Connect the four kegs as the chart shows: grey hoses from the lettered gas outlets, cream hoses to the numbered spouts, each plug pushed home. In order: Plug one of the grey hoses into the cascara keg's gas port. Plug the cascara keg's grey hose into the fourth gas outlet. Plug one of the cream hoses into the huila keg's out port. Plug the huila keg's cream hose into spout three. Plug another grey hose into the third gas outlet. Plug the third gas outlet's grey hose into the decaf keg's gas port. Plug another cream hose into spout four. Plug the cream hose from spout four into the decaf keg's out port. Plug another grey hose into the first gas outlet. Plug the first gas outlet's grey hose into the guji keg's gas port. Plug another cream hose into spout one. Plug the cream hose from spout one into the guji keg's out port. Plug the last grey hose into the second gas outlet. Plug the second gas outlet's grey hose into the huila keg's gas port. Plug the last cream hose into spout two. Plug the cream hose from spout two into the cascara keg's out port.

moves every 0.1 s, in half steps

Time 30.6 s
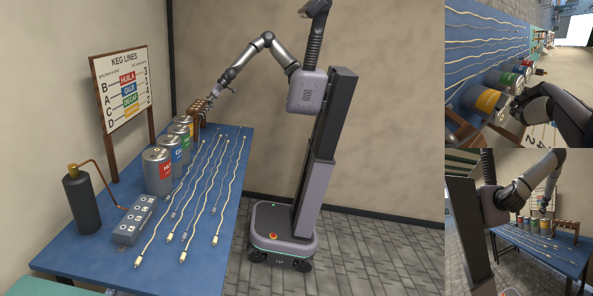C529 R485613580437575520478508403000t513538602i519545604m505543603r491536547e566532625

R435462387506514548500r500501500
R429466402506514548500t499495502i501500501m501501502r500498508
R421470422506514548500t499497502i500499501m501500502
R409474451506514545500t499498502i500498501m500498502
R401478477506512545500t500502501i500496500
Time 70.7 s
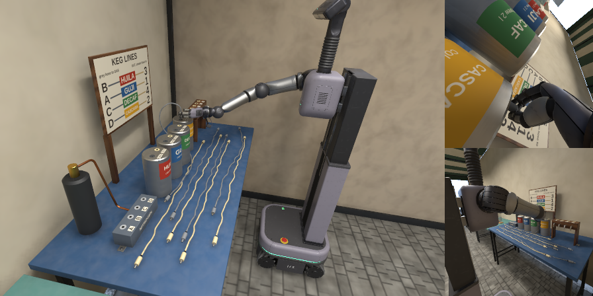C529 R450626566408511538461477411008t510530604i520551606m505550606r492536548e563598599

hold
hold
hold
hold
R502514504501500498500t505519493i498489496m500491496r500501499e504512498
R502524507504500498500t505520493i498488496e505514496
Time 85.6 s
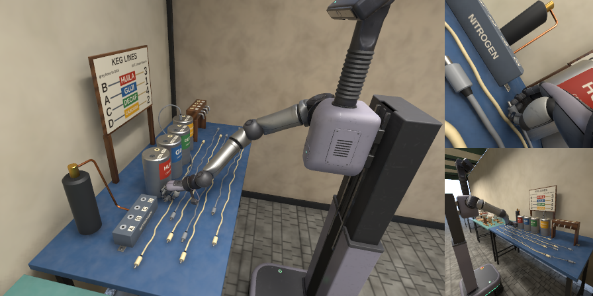C529 R448681454462591515408461507009t512530603i520552605m505551605r492534555e537609483

hold
Rr500500498
Rt502511497i499493498m500493498r500500498
Rt501505499i500496499m501496499r500500498
Rt501502500i500497499m501497499r500501498
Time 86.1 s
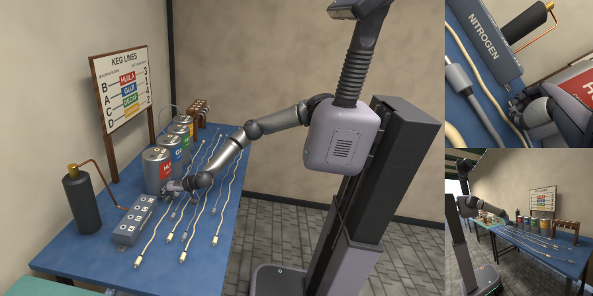C529 R448681454462591515408461507009t512530603i520551605m505551605r492534551e537609483

hold
R500506500
R501506496500502500500
R501506488500506500500r500500501e504514488
R503506477500510500500e501514478
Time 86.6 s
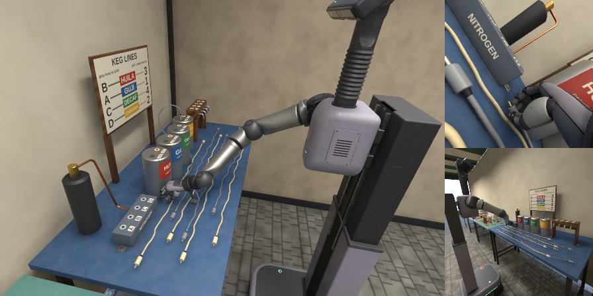C529 R448681454462591516408461508009t512530603i520552605m505552605r492535550e537609483

R506504466500512500500
R506504459498514499500r500500501
R507502458500516500500
R507502455500518500500
R509500456500518500500
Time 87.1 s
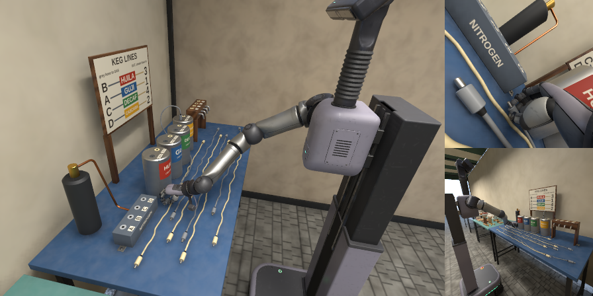C529 R448681448463591519410460516009t511530603i520551605m505552605r492535552e536611477

R506500462498514499500
R506500469498512499500t503504499i499496499m500495498
R504500478t503506498r500500499
hold
R503500492t503508498i499495499m499494498
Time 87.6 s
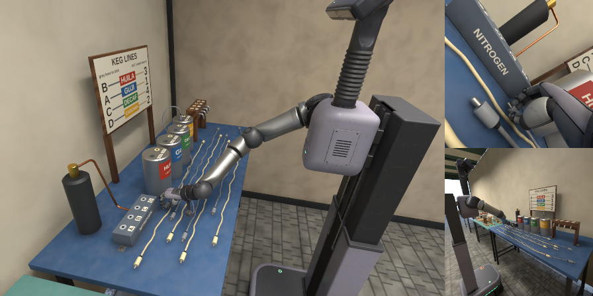C529 R449681443465591521411461523009t511530603i520550605m506551605r492535551e535612471

Rt502509498m499493498r500500499
Rt502510497i499494498
Rt502506498i500496499m500495498
hold
Rt501504499i500498499m500497499
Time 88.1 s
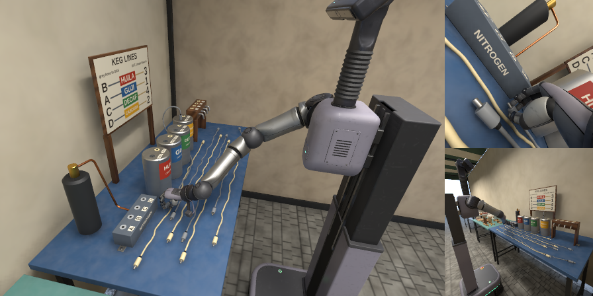C529 R449681443465591521411461523008t512530603i520549605m505551605r492535550e535612471

Rt500501500i499500500m500499500
Rt500499500i499501500m500501500
Rt500498500i499503500m500502500
Rt500496500i500504500m500504500
hold
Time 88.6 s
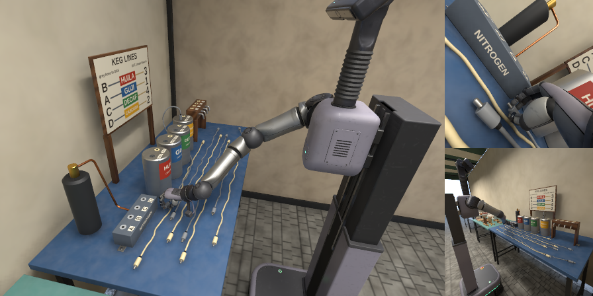C529 R449681443465591521411461523012t511529603i519552605m505554606r492535550e535612471

Rt500495501
Ri500501500
R501496498t500494501
R501486498
R500468500t501494501
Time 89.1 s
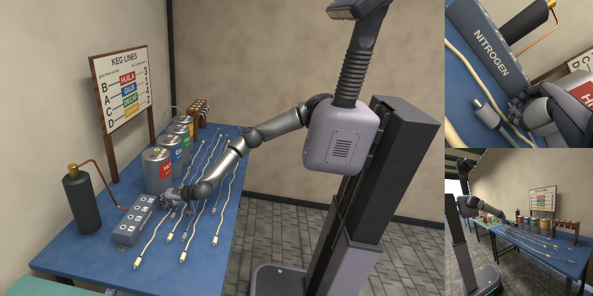C529 R449681443466591521411461523017t511526603i520555605m505556606r492535550e535612471

R500446500t501495501
R500434500t501499500i500501500r500499503e493474535
R501436498r500499504
R501450498r500499504
hold
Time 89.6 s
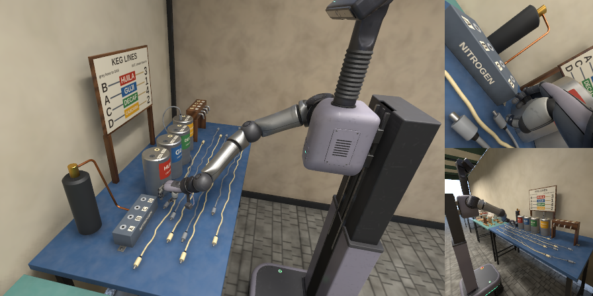C529 R449670443465591521411461523021t512523604i520555605m505556606r492534554e534608477

Rr500500502
R501494498
hold
hold
hold
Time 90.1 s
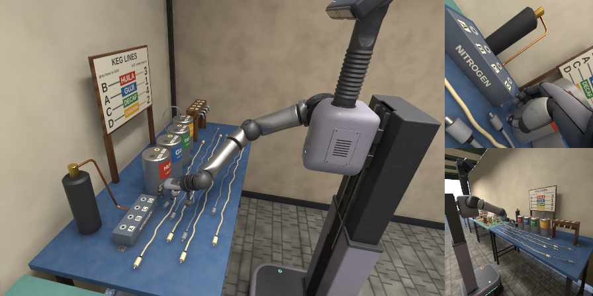C529 R449669443466591521411461523021t512523604i520556605m505556606r492534556e534607478

hold
hold
R502498501
hold
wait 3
R510486500498494499500t501500500m500498499
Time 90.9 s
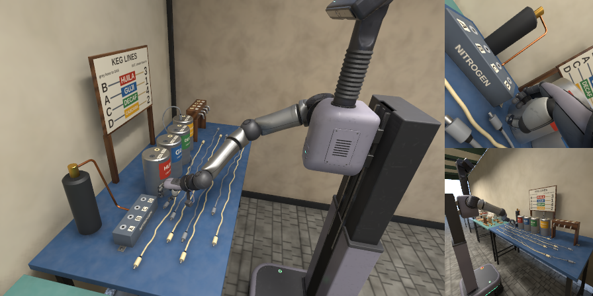C529 R449669443466591521411461523021t512523604i520556605m505556606r492534556e534607478

R520472500491484498500t501506499i500497499m500496498r500500499
R538444504482470497500t501502500i500499500m500498499r500501500
R555420507474456495500t501507498i500496499m500497499r500500498
R570396511468448493500t501512497i499494499m500495499r500500497e550436645
R581382509466444492500t500497501i500502500m500502501r500500501e563428642
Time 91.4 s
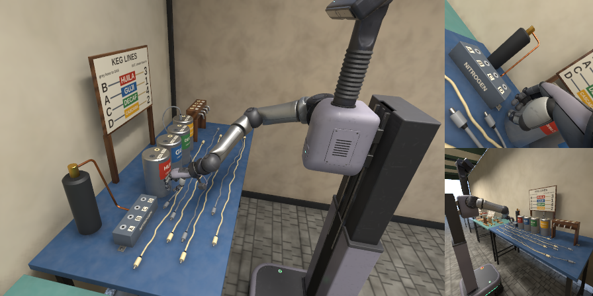C529 R457657443465594501406466507006t514532602i519550604m505550604r492534553e538600495

R588372507469456488500r500500502e563422622
R592368502475476486500e555420595
R592368498486506482500e532426557
R595370495497532478500e509430527
R593376493504548475500e489434501
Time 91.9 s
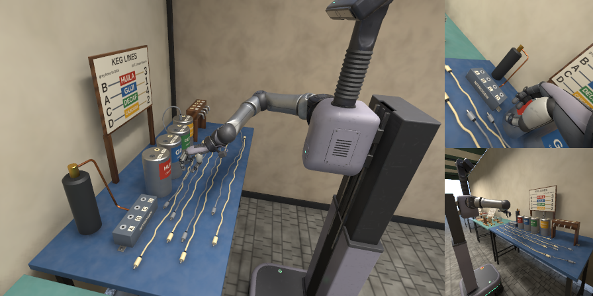C529 R474632443474596487403475507019t513524604i520555605m505555605r492534556e547586512

R588386494509552475500e475440483
R572408495509546479500e473448479
R555432497508536483500e474458475
R535458497506522489500e483476482
hold
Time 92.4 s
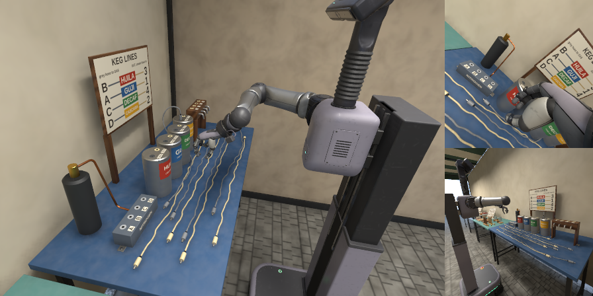C529 R486617443483599496406485530019t513523604i520556605m505555605r492534556e543577509

hold
hold
hold
hold
B505500500
B517501501
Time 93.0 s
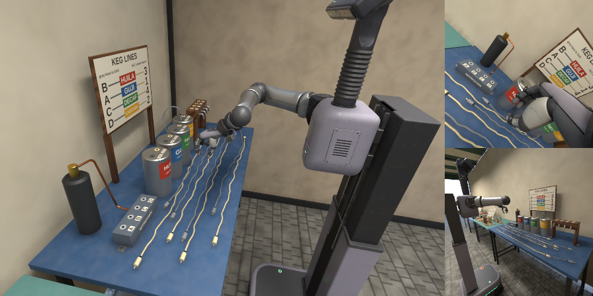C529 R487616443484599497406486531019t513523604i520556605m505555605r492534556e542576508

B531502502
B538503502
B534502501
B519501501
hold
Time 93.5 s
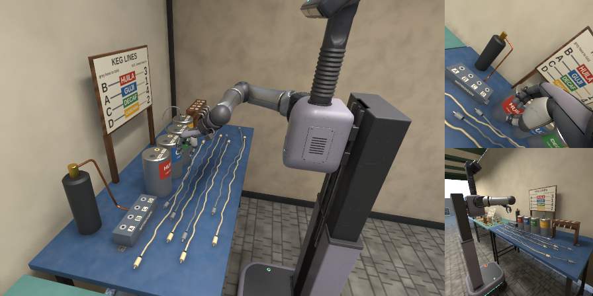C529 R469618445485599496406487531019t513523604i520556605m505555605r492534556e527576510

hold
hold
hold
hold
hold
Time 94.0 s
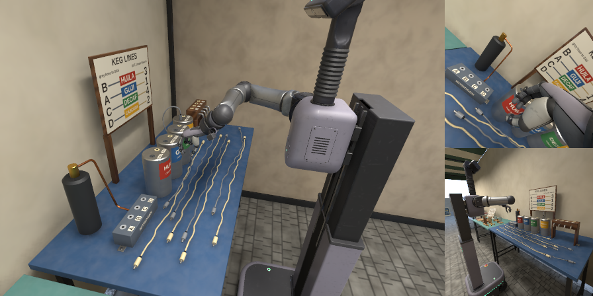C529 R471617444484599496406486531019t513523604i520556605m505555605r492534556e527576510

hold
R498514499499504504500
R490534500495508509500
R478570503489514517500
R468598506486520525500e504568495
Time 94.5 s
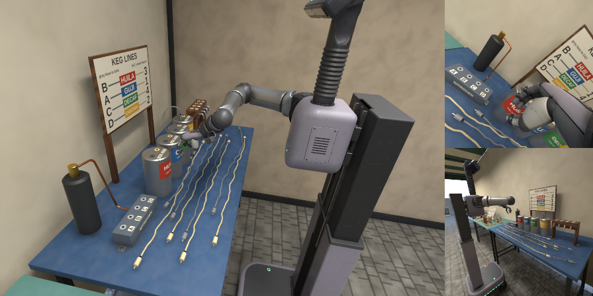C529 R470621444480598495408483534019t513523604i520556605m505555605r492534556e527579510

R460626510482524529500
R456642511484524531500
R451648511490512520500
R448646508498498506500e498566470
R447636507510482487500e490544467
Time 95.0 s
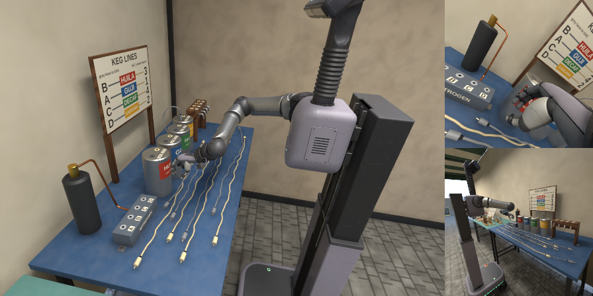C529 R461647447465593490415473546019t513523604i520556605m505555605r492534556e527593507

R448624505516472472500e482526464
R455598506519470469500
R465570503515474474500
R479540501511482483500
hold
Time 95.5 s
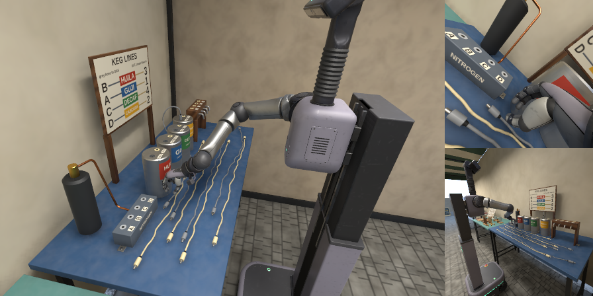C529 R453666448483598495406485529019t513523604i520556605m505555605r492534556e523596500

hold
hold
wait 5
R501500496
hold
hold
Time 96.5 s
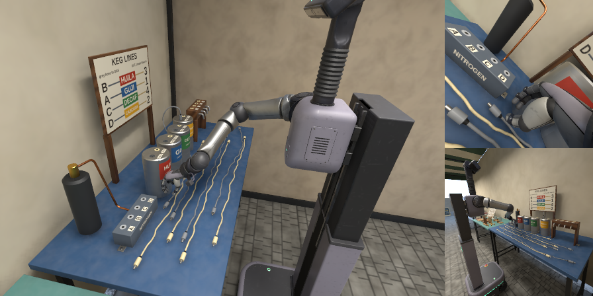C529 R453667448484599496405486527019t513523604i520556605m505555605r492534556e523596500

R501498498
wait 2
R497510500
R493526500
R486548502
R482562504
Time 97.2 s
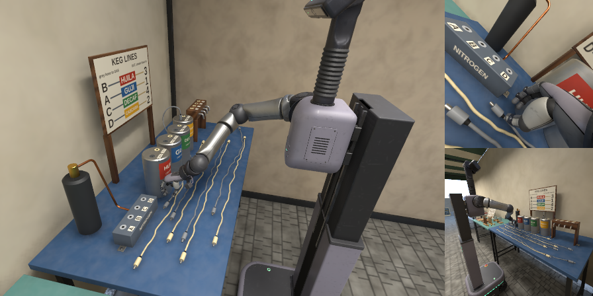C529 R451671448484599496405486528019t513523604i520556605m505555605r492534556e523598498

R482564504
R486558502
R493548500e503530480
R497536500
R500526500
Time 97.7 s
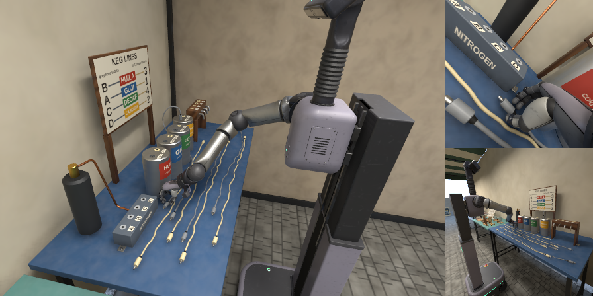C529 R449681449484599496405486527019t513523604i520556605m505555605r492534556e522603494

R500518500
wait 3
Rt499499501
hold
hold
R500506500t500498501
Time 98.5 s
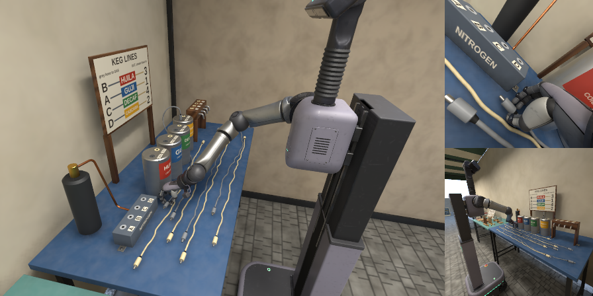C529 R449681449484599495405486527018t512525604i520556605m505555605r492534556e522604493

R500502500t500503500i500498500m500496500
R500500500t500504500i500497500m500495500
Rt500505500m500495500
Rt500505500i500497501m500495500
Rt500499500i500501500m500495500
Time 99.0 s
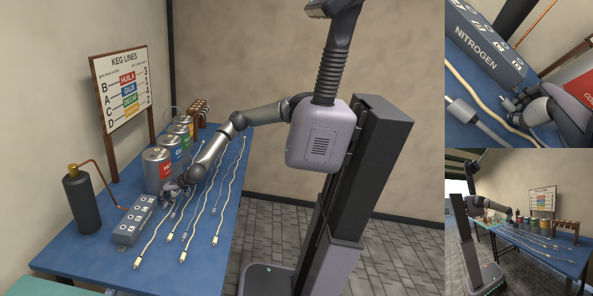C529 R449681449484599496405486527012t513527605i520553606m505549606r492534556e522604493

Rt500502500i500501500m500499500
Rt501508498i500497499m500498498r500500499
Rt501515495i499494498m500496497r500500497
Rt501517494i499492498m499493496
Rt501516494m499492497
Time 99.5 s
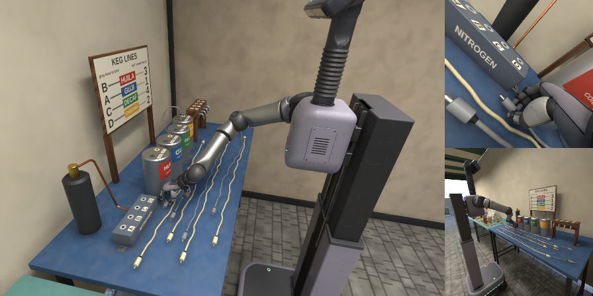C529 R449681449484599496405486527009t513529604i520553605m505549605r492534553e522604493

Rr500500498
Rr500500498
Rr500500498
hold
Rr500500498
hold
R500496500
R501490498r500501498
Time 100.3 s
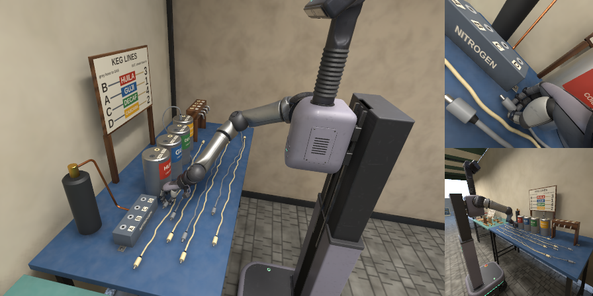C529 R449681449484599496405486527009t513530604i520553605m505549605r492534549e522604493

R505476496502498501500
R512464491505496504500
R527450481511492506500
R546440467521486509500m500492496r500501499e497478513
R564430453529480512500
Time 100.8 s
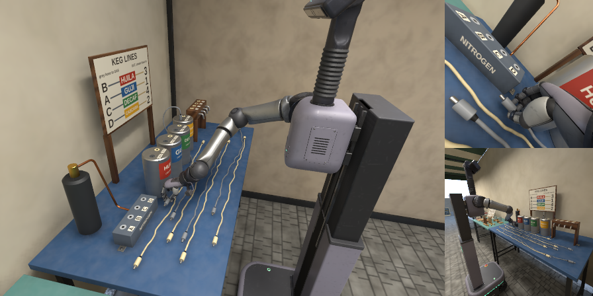C529 R452675447482598500404483523009t513530604i520553605m505549606r492535547e522601496

R578424441536476515500
R587422436541474516500
R591422434542474517500e479472479
R592424437542474517500e478476470
R585428442539476515500
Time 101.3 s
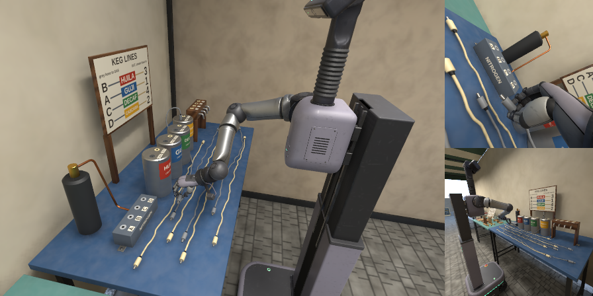C529 R467660436471593521405470501009t513530604i520553605m505549605r492536547e519595494

R571442451533480513500
R551456463524484508500
R531474479515490507500
R517486488
hold
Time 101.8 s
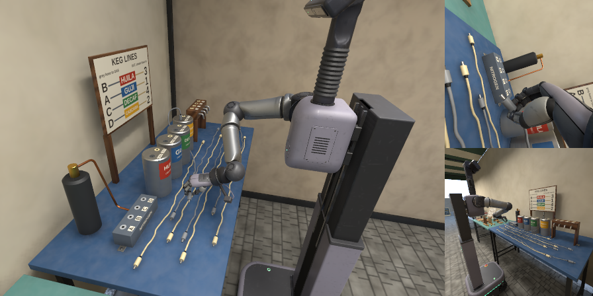C529 R476652429463587532407465487009t513530604i520553605m505549605r492536547e516592489

hold
hold
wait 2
R494498501504496501500
R487494500510492503500
R476490502522484507500
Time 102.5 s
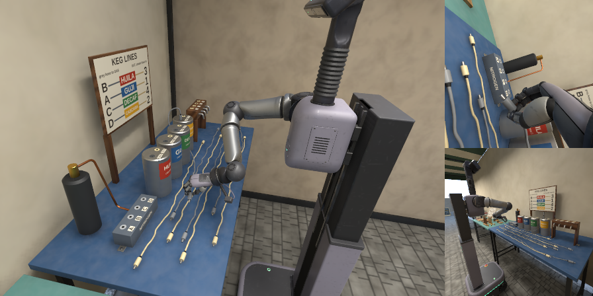C529 R476652429462586533408465484009t513530604i520553605m505549606r492536547e516592489

R465484503531476512500
R454482505540468513500e489464491
R448478505545464514500
R445478506548460517500
R444476507548460517500
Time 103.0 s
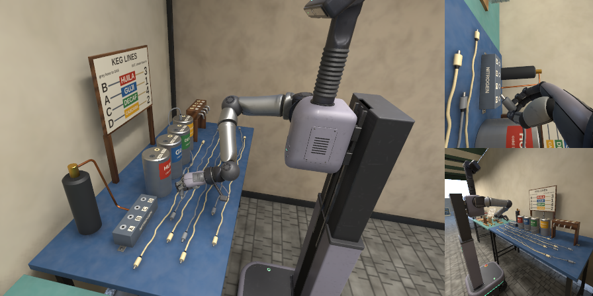C529 R467648431448573544416465458009t513530604i520553605m505549605r492536547e513585487

R444476507549458518500
R444476510548460517500
R444478510548460517500e495456494
R441478511548460517500e498460496
R434478510546462515500e500462497
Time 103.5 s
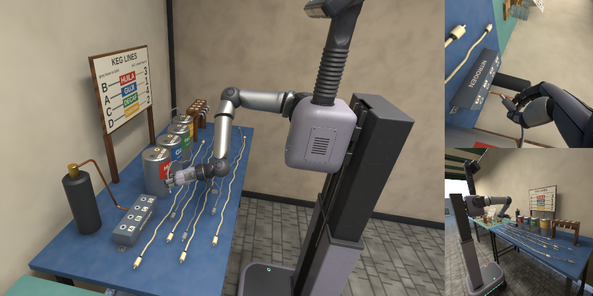C529 R455643433429552547435476428009t513530604i520553605m505549605r492536547e512576486

R426478514542466514500
R414480517539470512500
R403480518533474510500
R400482519528476509500
R404482517524480508500
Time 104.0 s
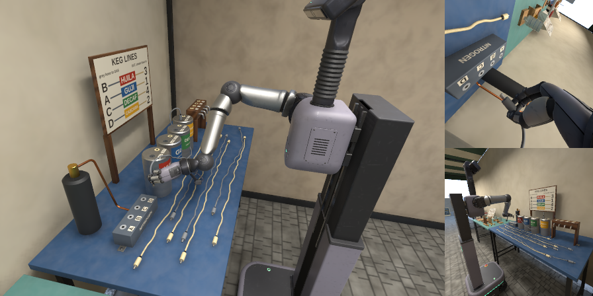C529 R438639437416534542453492412009t514530604i520553605m505549605r492536547e512570483

R421486515520484507500e497502490
R441488511515488504500
hold
R483496502506496502500
hold
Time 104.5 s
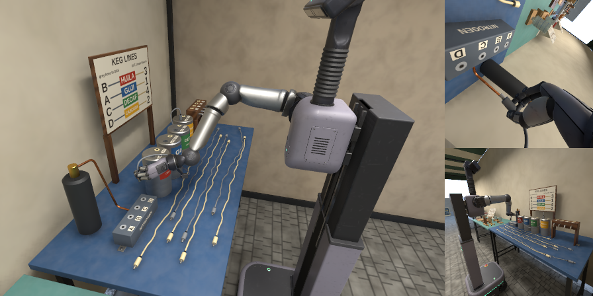C529 R427637439412528539460500409009t514530604i520553605m505548605r492536547e511570482

hold
R501498498500500500500
hold
R503502500500500500500
R504520498505500504500
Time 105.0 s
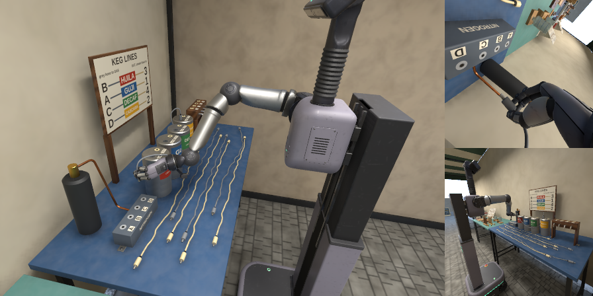C529 R427637439412527539460500408009t514530604i520553605m505548605r492536547e511571482

R508546496511500509500
R514574495516498512500
R516592495521498516500e496582466
R516594495521498516500e500590467
R515588497519498515500
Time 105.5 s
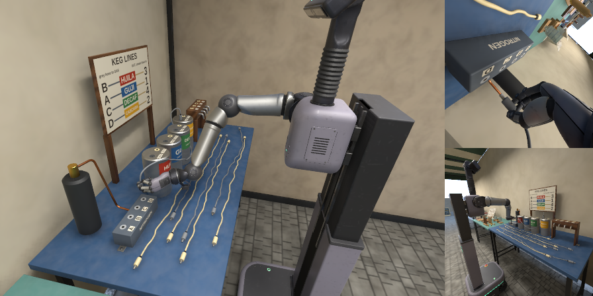C529 R429652439410516540460507409009t514530604i520553605m505548605r492536547e510582477

R512566497
R507544498508500506500
R504526498
R502516497
R501512498
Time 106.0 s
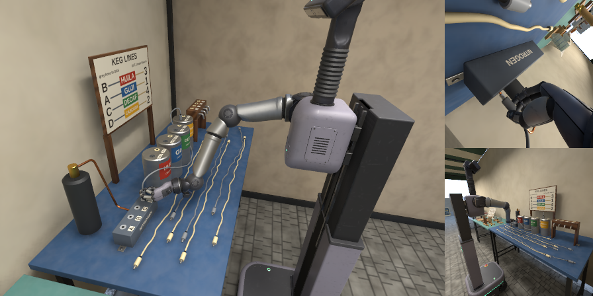C529 R429659439409511541460510409009t514530604i520553605m505548605r492536547e511591473

R501510498
R503510500
R503510500
hold
hold
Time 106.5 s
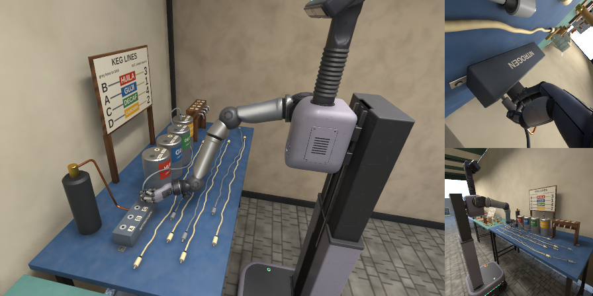C529 R430661439409510541460510409009t514529604i520553605m505548605r492536547e511592472

R501504498
hold
hold
hold
R502512501493500502500t501518493i499491497m500492496
R502522504486502505500
